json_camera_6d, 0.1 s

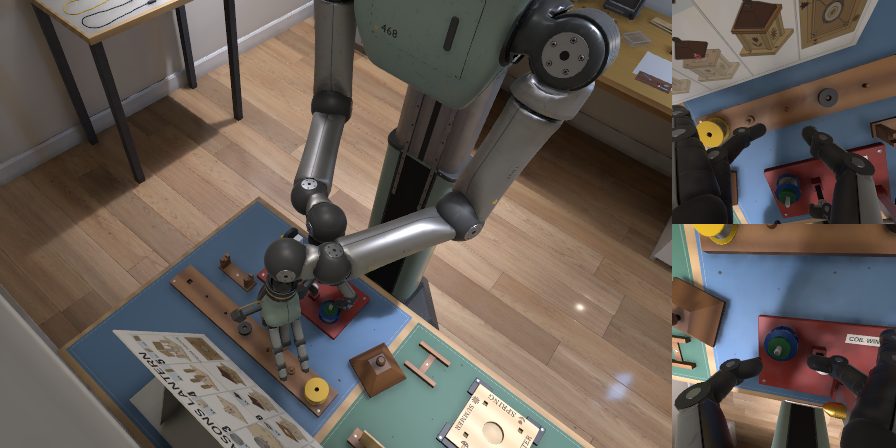R -20 168 1092, -1 73 69, -85 -36 37, 45, tips 0 -31 128, 23 101 130, 0 31 130, -23 101 130. L -131 223 1015, -19 69 70, -48 -69 55, 41, tips 0 30 145, 23 -101 130, 0 -28 146, -23 -103 129. Base. Camera 1847, 9 -60 -79
{"right": {"position": [-0.020, 0.168, 1.092], "rotation": [-0.519, 0.584, -0.624, -0.855, -0.362, 0.372], "gripper": 0.045, "thumb": [0.000, -0.031, 0.128], "index": [0.023, 0.101, 0.130], "middle": [0.000, 0.031, 0.130], "ring": [-0.023, 0.101, 0.130]}, "left": {"position": [-0.131, 0.223, 1.015], "rotation": [-0.858, 0.227, -0.460, -0.475, -0.690, 0.546], "gripper": 0.041, "thumb": [0.000, 0.030, 0.145], "index": [0.023, -0.101, 0.130], "middle": [0.000, -0.028, 0.146], "ring": [-0.023, -0.103, 0.129]}, "base": [0.000, 0.000, 0.000]}

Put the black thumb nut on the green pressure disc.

{"right": {"position": [-0.042, 0.143, 1.079], "rotation": [-0.525, 0.547, -0.652, -0.850, -0.386, 0.360], "gripper": 0.042, "thumb": [0.000, -0.032, 0.129], "index": [0.023, 0.102, 0.129], "middle": [0.000, 0.029, 0.131], "ring": [-0.023, 0.102, 0.129]}, "left": {"position": [-0.174, 0.212, 1.041], "rotation": [-0.910, 0.222, -0.351, -0.390, -0.743, 0.543], "gripper": 0.041, "thumb": [0.000, 0.030, 0.144], "index": [0.023, -0.103, 0.129], "middle": [0.000, -0.029, 0.146], "ring": [-0.023, -0.103, 0.128]}, "base": [0.000, 0.000, 0.000]}
